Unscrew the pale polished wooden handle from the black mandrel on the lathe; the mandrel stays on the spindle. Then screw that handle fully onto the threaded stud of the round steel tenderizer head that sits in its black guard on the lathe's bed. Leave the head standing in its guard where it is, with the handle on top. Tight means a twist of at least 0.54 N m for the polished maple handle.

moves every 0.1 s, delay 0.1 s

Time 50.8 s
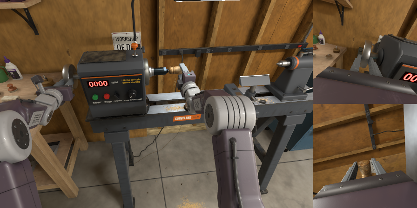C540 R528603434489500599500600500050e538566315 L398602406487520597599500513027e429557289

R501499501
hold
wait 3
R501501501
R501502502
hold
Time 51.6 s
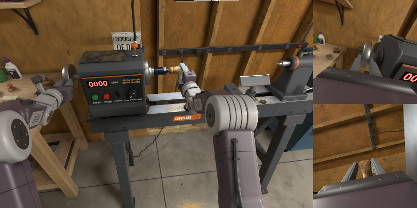C540 R528603434489500599500600500050e538566315 L398602405487520597599500513028e429557289

R501501502
hold
hold
R500497503 L502501504497501499500
R499494507500499500500 L502500504495501499500
R497496521 L502499505494501499500
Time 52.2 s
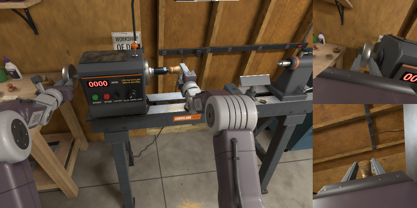C540 R528602435489500599500600500050e538567315 L398602406488523597599500513028e429556289

R496498535 L502499505494500499500
R494498543
R495499541 L501500505499500500500
R497504525
R500508506501500500500
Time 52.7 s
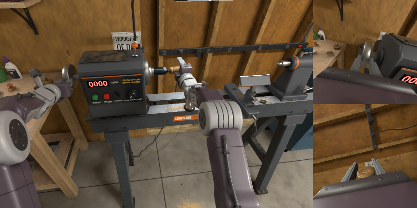C540 R526602452488500599500600500050e536581325 L398601405488529595599500513028e430555287

R502508484
R505504468
R506504459
R506503461
R505498476
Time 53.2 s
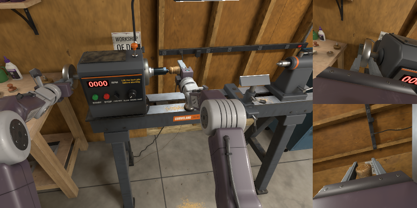C540 R527604440488499599500600501050e537569317 L398601406488529595599500513028e429556288

R503494495
R499494517
R496498534
R494498543
R495499541
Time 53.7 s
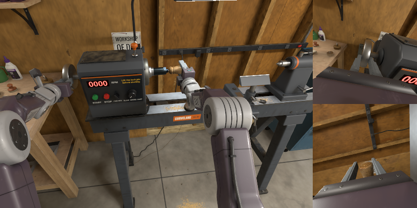C540 R527602444488501599500600499050e537575321 L398601405488529595599500513028e430556288

R497504525
R499508506
R502508484
R505504468
R506504459
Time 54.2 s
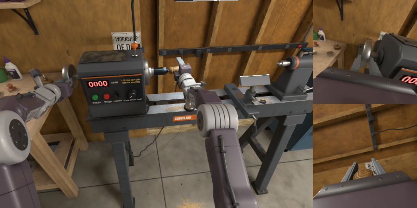C540 R526604448488500599500600500051e537576322 L398601406488529595599500513028e429556288

R506503460
R505498475
R502494495
R499493518
R496498534
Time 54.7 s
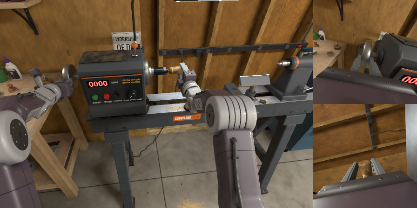C540 R528602436488500599500600500050e538568317 L398601406488529595599500513028e430556288

R495498542
R495499540
R497504525
R499508507
R502508485
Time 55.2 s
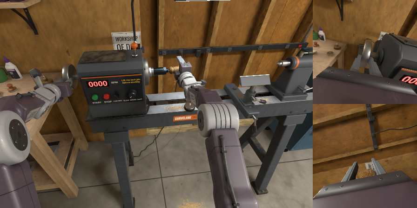C540 R526603453488500599500600500050e537582325 L398601405488529595599500513028e429556288

R505504467
R506504458
R506503460
R504498476
R502494495
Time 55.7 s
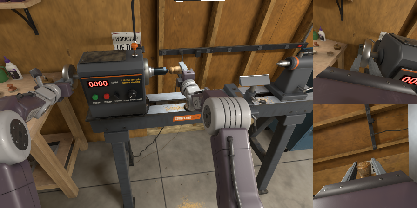C540 R528603436488500599500600500050e538567316 L398601406487529595599500513028e429556288

R499493518
R496498534
R495498542
R495499540
R497504525
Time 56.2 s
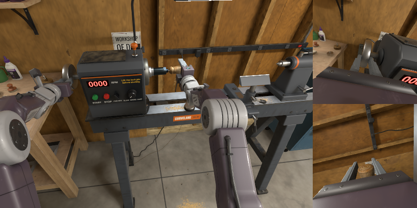C540 R527602449488500599500600500050e537579324 L398601405487529595599500513028e430555287

R499508506
R502508484
R505504468
R506504459
R506503461
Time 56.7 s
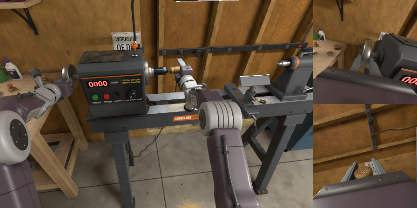C540 R527604444488500599500600500050e537572320 L398601406488529595599500513028e429556288

R504498475
R502493494
R499493518
R496498535
R495498543
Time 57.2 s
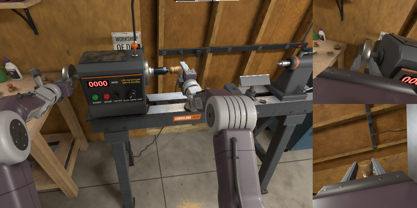C540 R528602442488501599500600499050e538571319 L398601405487529595599500513028e430556288

R495499540
R497504525
R499508506
R502508484
R504504468
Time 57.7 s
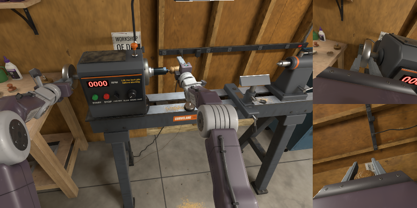C540 R527604452488500599500600500050e537580324 L398601406487529595599500513028e429556288

R506504459
R506503460
R504498475
R502493495
R499493518
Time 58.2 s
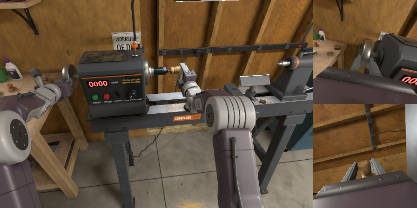C540 R529603435488500599500600500050e538567316 L398601406487529595599500513028e429556288

R496498534
R494498542
R495499540
R497504525
R499508506
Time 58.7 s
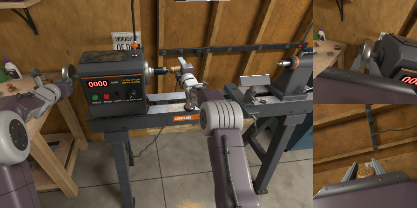C540 R527602452488500599500600500050e537582325 L398601405487529595599500513028e430555287

R502508484
R504504468
R506501459
R506499461
R504498475
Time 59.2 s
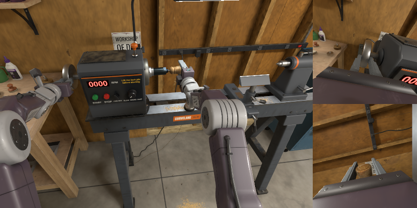C540 R528603440488500599500600500050e538569317 L398601406487529595599500513028e429556288

hold
hold
hold
hold
R500498501
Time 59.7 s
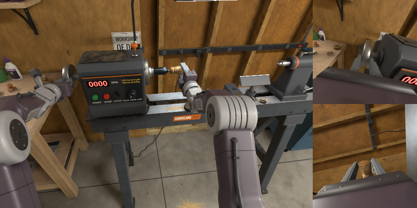C540 R529603435488500599500600500050e538567316 L398601406487529595599500513028e429556288

R499496504
R498497518
R496499534
R495499543
R495499541
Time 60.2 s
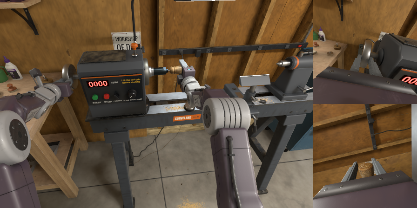C540 R527602449488500599500600500050e537575321 L398601405487529595599500513028e430556288

R496504525
R499508506
R502508484
R505504468
R506504459
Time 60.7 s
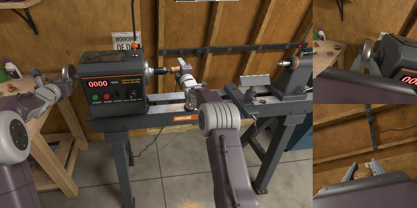C540 R528604444488500599500600500051e537576322 L398601406488529595599500513028e429556288

R506503460
R504498475
R502494494
R499494517
R496498535
